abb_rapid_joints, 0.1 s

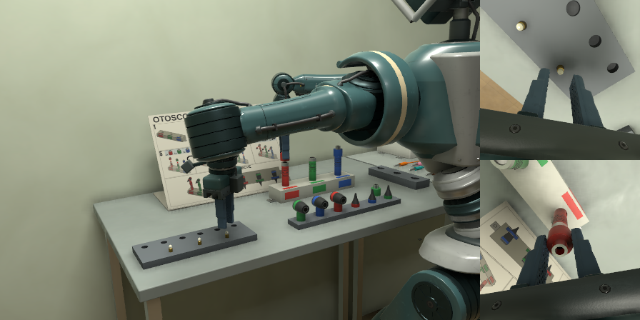R joints 87 -15 -84 49 -98 94 -5, 498 125 940, 1 -1 -100, -93 38 -1, 28. L joints 109 98 -123 124 -100 79 -114, 299 415 859, 0 -1 -100, 62 -79 1, 26. Torso joints 369. Base. Camera -587 796 1248, 87 -42 -24, -44 -89 -5
T_ROB_R: MoveAbsJ [87.1,-14.6,-83.5,49.2,-97.5,94.1,-4.6], vmax, fine, tool0;
T_ROB_R: g_MoveTo 27.9;
T_ROB_L: MoveAbsJ [108.7,97.7,-123.1,124.4,-100.2,79.2,-113.6], vmax, fine, tool0;
T_ROB_L: g_MoveTo 25.9;
Set_torso [368.8];
Set_base [0.0,0.0,0.0];

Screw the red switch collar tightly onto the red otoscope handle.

T_ROB_R: MoveAbsJ [86.6,-14.4,-83.9,49.5,-97.8,93.5,-4.4], vmax, fine, tool0;
T_ROB_R: g_MoveTo 21.9;
Set_base [0.1,0.0,0.0];
